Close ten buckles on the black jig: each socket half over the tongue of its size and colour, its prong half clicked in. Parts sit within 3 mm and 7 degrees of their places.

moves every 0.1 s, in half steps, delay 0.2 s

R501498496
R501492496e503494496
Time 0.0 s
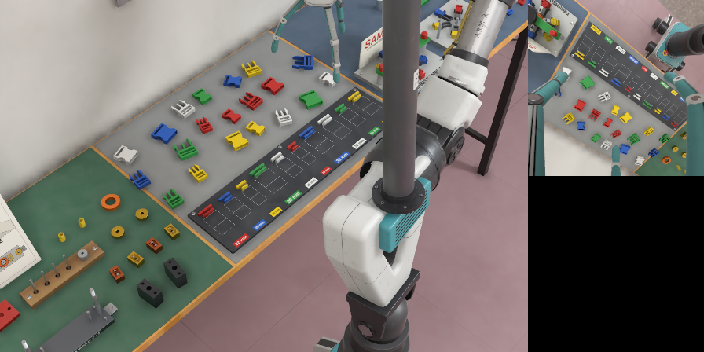C549 R522774573500600500438500422175t500404700i583548700m417548700e609697553

R503478496e502472486
R503458494502500500500e500444474
R503438494e499426467
R501430494e495418467
R501434496e494424475
R498442498e495430481
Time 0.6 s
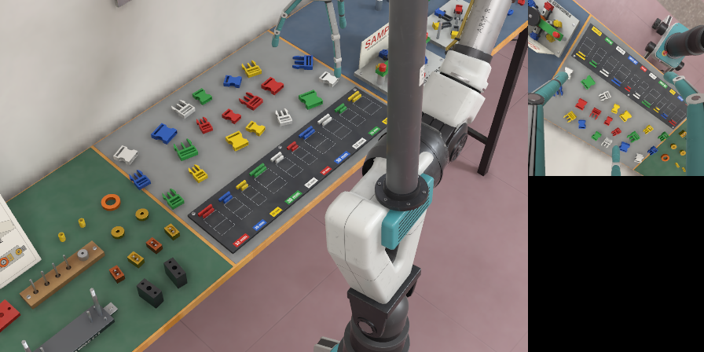C549 R522769573500600500438500422175t500404700i583548700m417548700e608690549

R498446498e494434485
R498448498e494436487
R498450498e494436487
R498452498e492436487
R498460498e491436491
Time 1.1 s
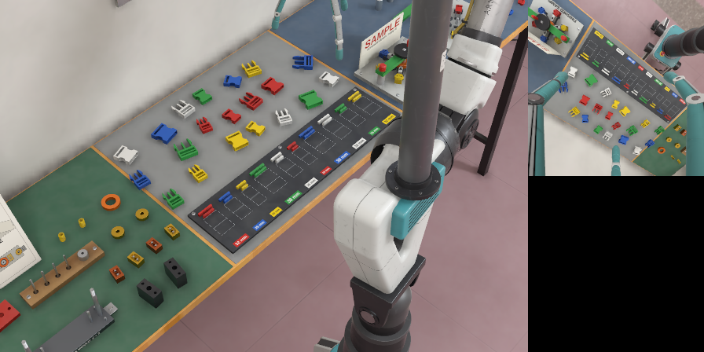C549 R522757573500600500438500422175t500404700i583548700m417548700e606674544

R498476498500500500500e491452493
Re494474497
R500498498
hold
hold
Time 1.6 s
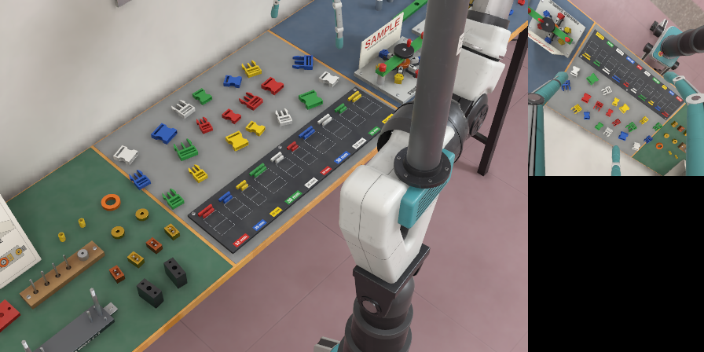C549 R522751573500600500438500422175t500404700i583548700m417548700e604662541

hold
hold
hold
R504496501
R511494506500498502500
R522492515499496504500
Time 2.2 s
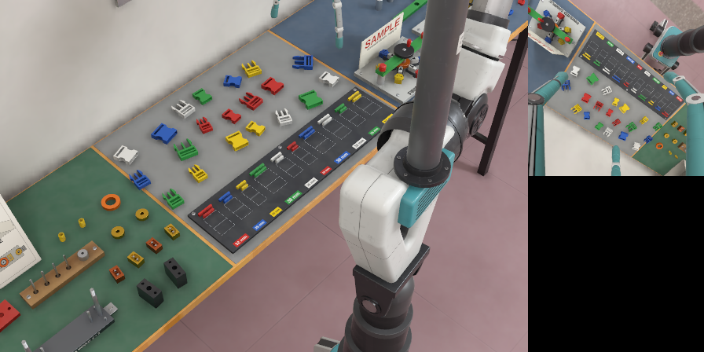C549 R522751574500600500438500422175t500404700i583548700m417548700e604662541

R533492525501494508500
R542492534501490510500
R551492540500488512500e567542510
R558496547500484512500
R564502550500482514500
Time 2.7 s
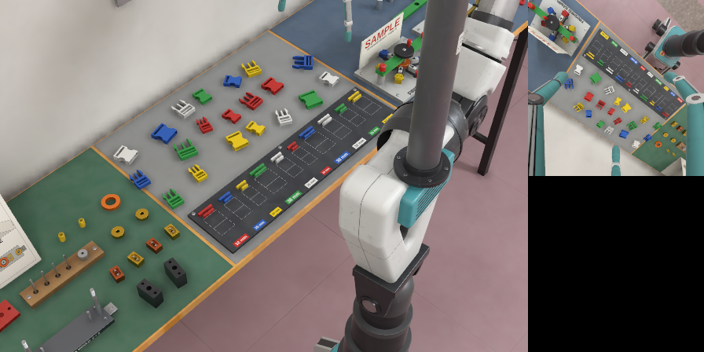C549 R527750578495600500441497419175t500404700i583548700m417548700e610666542

R569512552502478516500
R569524552501476518500
R568536550501470518500
R562548547499466518500e576614533
R550560544499460518500e567628540
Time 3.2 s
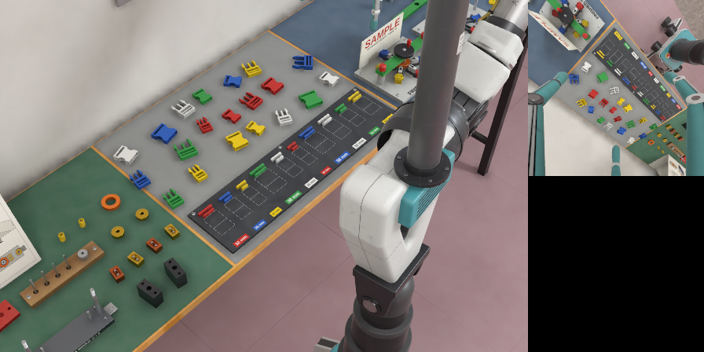C549 R539752589484599498453491412175t500404700i583548700m417548700e626678544

R535572539501456518500e554638546
R518582533501450518500e537644550
R494590525503444519500e518646555
R473594518505438519500e497644560
R450594511508432517500e476638565
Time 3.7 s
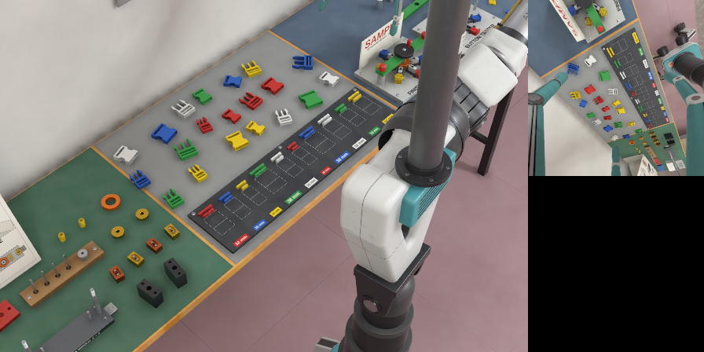C549 R547765598472596491483486402175t500404700i583548700m417548700e639703552

R429592504510428516500e456632570
R409584497512424514500e435618572
R393574489516420512500e419606573
R379560483521418511500e403588571
R372548478523416509500e389568567
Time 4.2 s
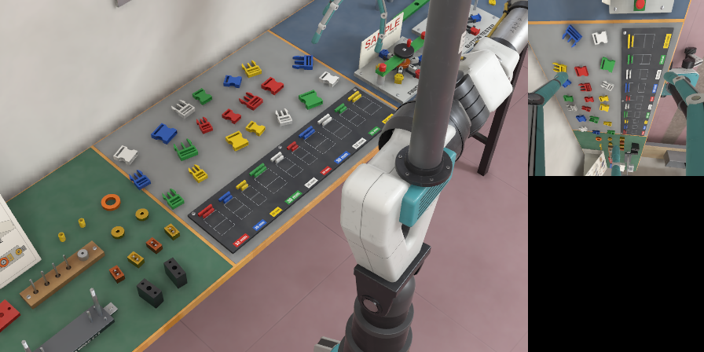C549 R535784600467592481532492406175t500404700i583548700m417548700e634731565

R366532475525416508500e378546563
R367518473528416504500e373528556
R371506471532418503500e374508549
R377494470534422501500e375492541
R385486471535426499500e384478532
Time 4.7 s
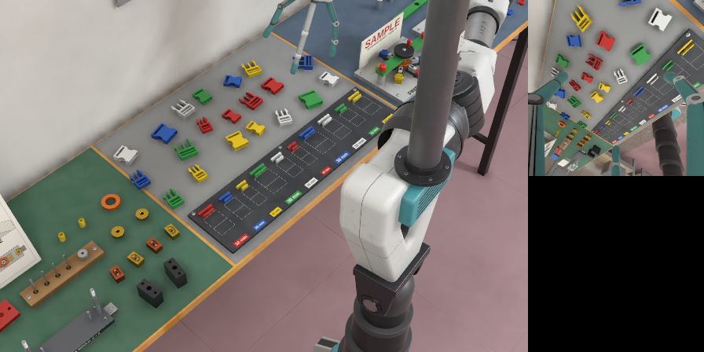C549 R509793595474594478580508440175t500404700i583548700m417548700e611745579

R395478475535430497500e389472525
R404472478533436495500e396464517
R414468480531442494500e401460512
R426466481531448492500e416458506
R438466485529454492500e429460502
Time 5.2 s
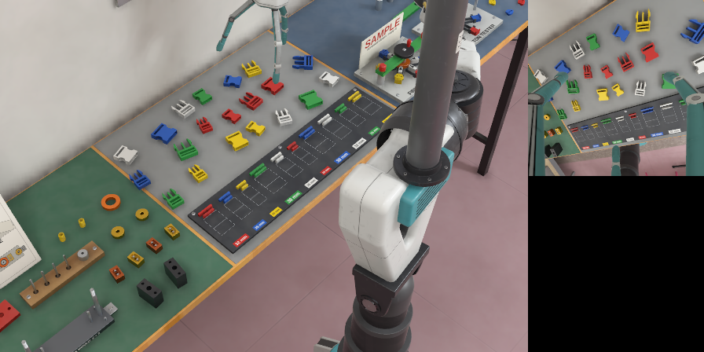C549 R487791591484598490598514489175t500404700i583548700m417548700e586741585

R447466488525460494500e437462499
R459470490521468493500e452466497
R467474491517476494500e462472497
R477480493513482496500e476476497
R487486494e488490498
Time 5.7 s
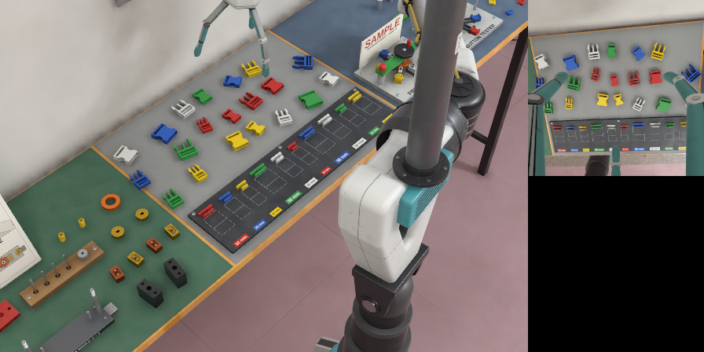C549 R476785590491599504598508521175t500404700i583548700m417548700e571733586

Re496496499
R498496498502498500500
hold
hold
hold
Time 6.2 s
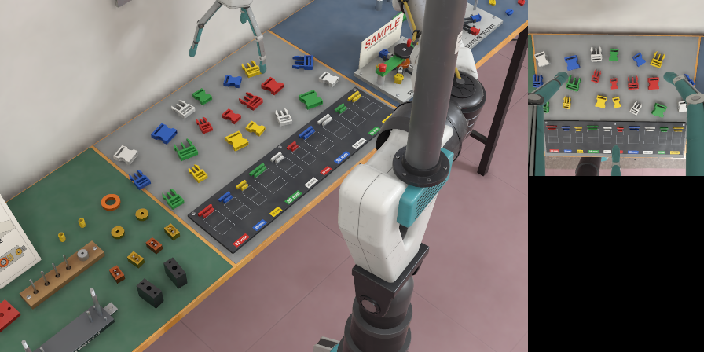C549 R474783590491599508596506527175t500404700i583548700m417548700e567730585

hold
R501496496
R501494494
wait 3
Rt500504500i496498500m504498500
Rt500506500i494496501m506496501
Rt500524506i479488506m521488506
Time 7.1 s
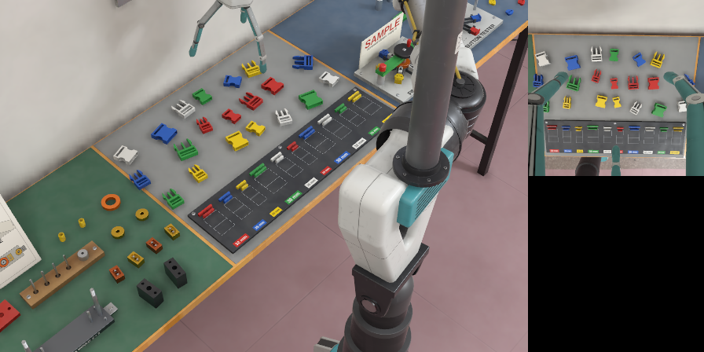C549 R474783590491599508596506527175t500404700i583548700m417548700e567730585

Rt500524505i479488505m521488505
Rt500524504i479488504m521488504
Rt500514500i486492501m521488502
Rt500512500i489494500m521488501
Rt500510499i491495499m521488500
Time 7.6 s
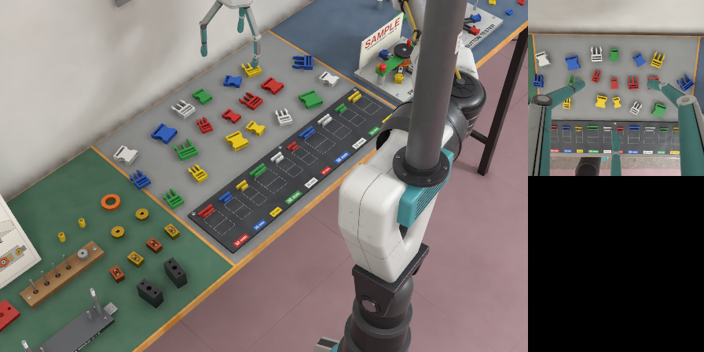C549 R474783590491599508596506527117t500435705i556532705m444532705e567730585

Rt500510498i493496498m521488498
Rt500508498i493496498m520488497
Rt500509498i493496498m520488496
Rt500509497i493496497m520489494
Rt500509497i493496497m519489493
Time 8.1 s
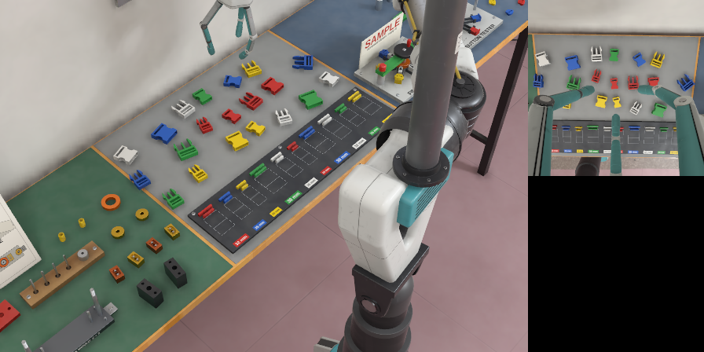C549 R474783590491599508596506527068t500452703i542524703m478512704e567730585

Ri494497498m517490493
R495506495i497498499m513493493
R485518492500498500500m509495494
R471538488500494500500m506497494
R454560483500492500500m505497494
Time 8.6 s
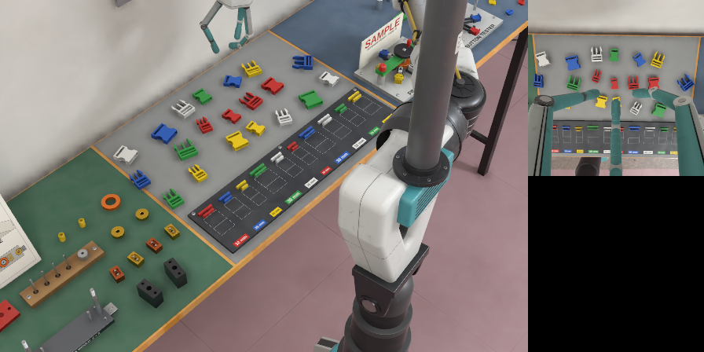C549 R473783589491599508596506527042t500462700i533519700m506497693e567730585

R440580479500490500500m505497494
R427596475502488500500m503498495
R421606474502488500500
R417610472502488500500
R417610474500490502500
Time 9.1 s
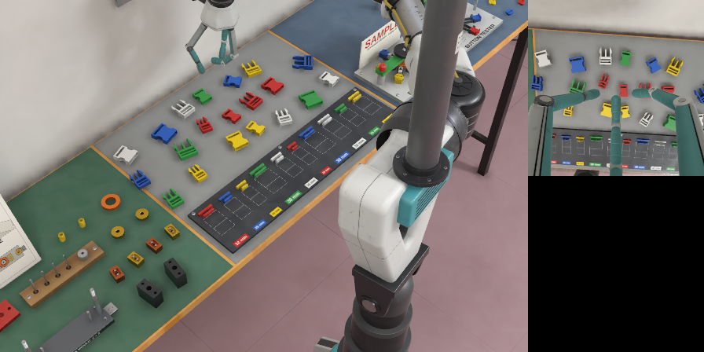C549 R463798586491599508594506533048t500462700i533519700m514492684e559734585

R417610472500490502500
R419610474500488502500
R419610472502488502500
R417592472502488502500
R417562472502490500500
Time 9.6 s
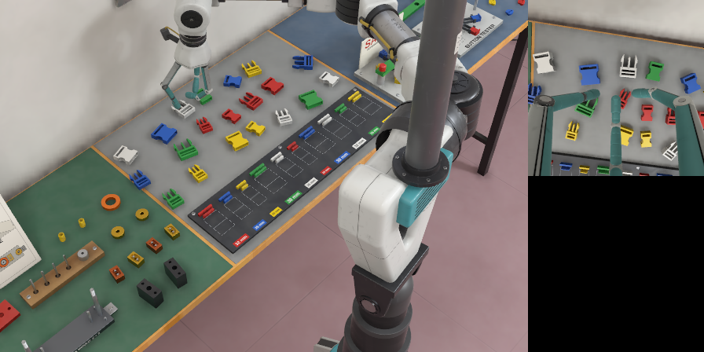C549 R446820581491599507591506540048t500462700i533519700m514492683e543744581

R423532475502490500500
R436514479502492500500
R456506484502494502500
hold
hold
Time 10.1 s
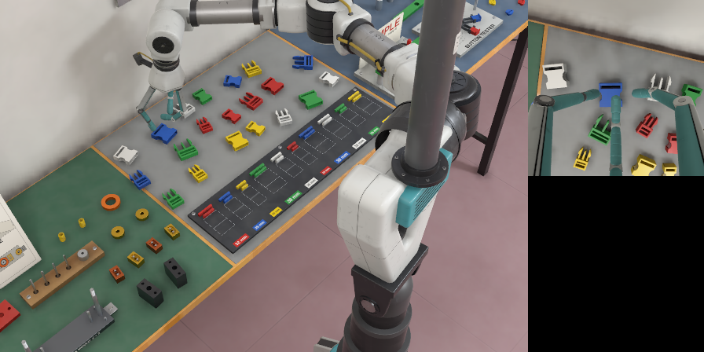C549 R431831577491599507588505547048t500462700i533519700m514492683e528751573

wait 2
R500498498500500500500
R501500496
R501502496
R501506496
R501510496
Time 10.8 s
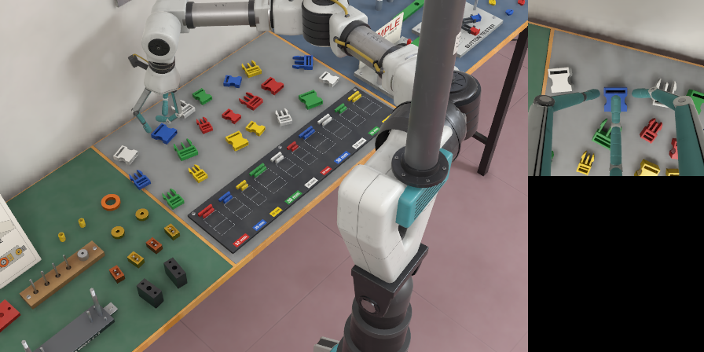C549 R429832576490599507588506547048t500462700i533519700m514492683e525751572

R501512496
R500512498
R502512498
R502514498
R503514496
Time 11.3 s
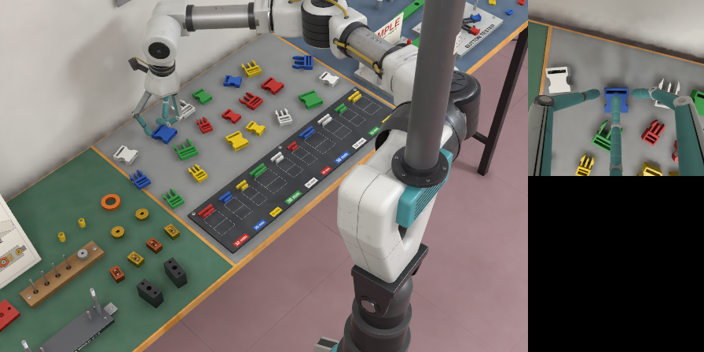C549 R429834576490599507588506547048t500462700i533519700m514492683e525752571

R501514496
R501512496
R500512498
R500512498
R500512498
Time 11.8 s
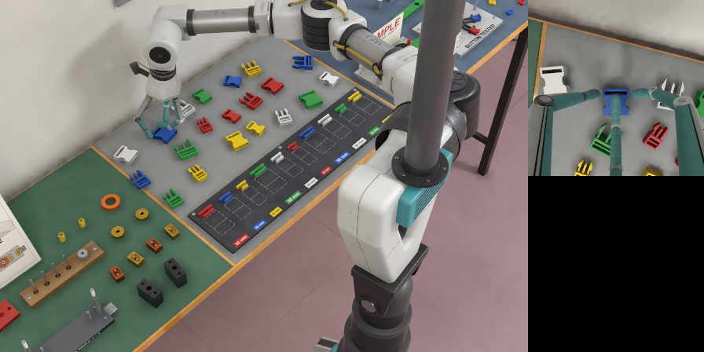C549 R429837576490599507588506547048t500462700i533519700m514492683e525754571

R501512496
R501512496
R501512496
R500498498
hold
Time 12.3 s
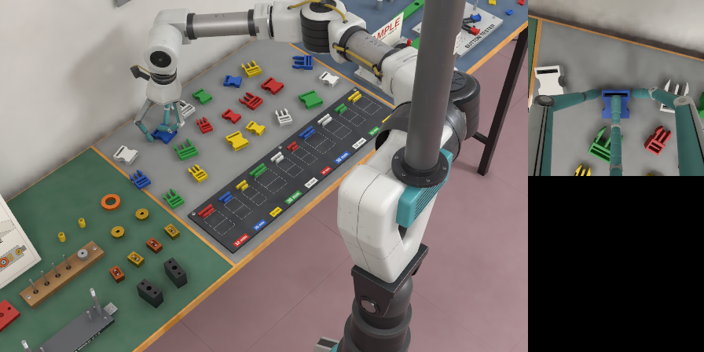C549 R429840576490599507588506547048t500462700i533519699m514492683e525755571

Rt500499500
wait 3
Rt500501500
R501496496498498500500
R501494496
hold
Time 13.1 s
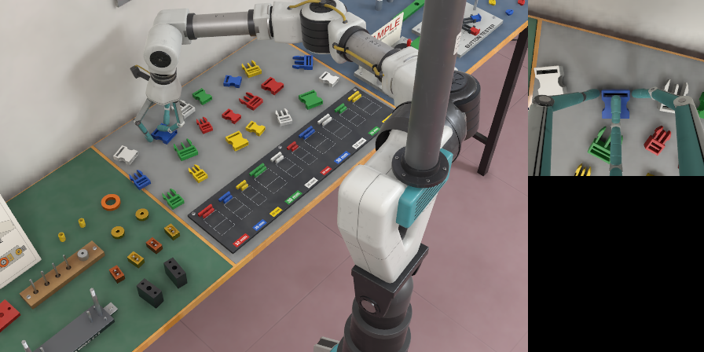C549 R429840576490599507588506547048t500462699i533519699m514492683e525755571

hold
hold
hold
Rt500509500i492496500
hold
hold
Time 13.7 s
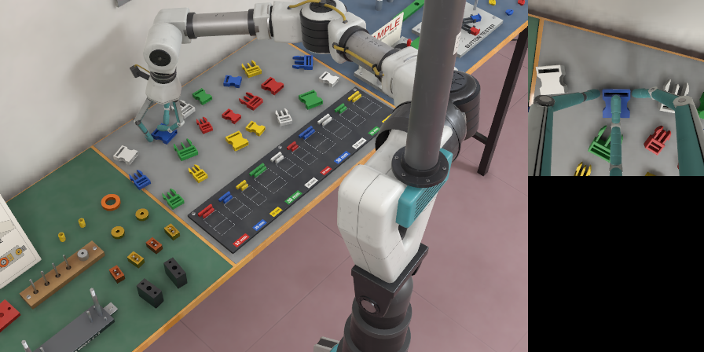C549 R429840576490599506587506548048t500462699i533519700m514492683e525755571

Rt500505500i495496499
Rt500506499i493493498
Rt500508499i491490498
Rt500508498i489487497
Rt500509498i488485496
Rt500510497i487482495
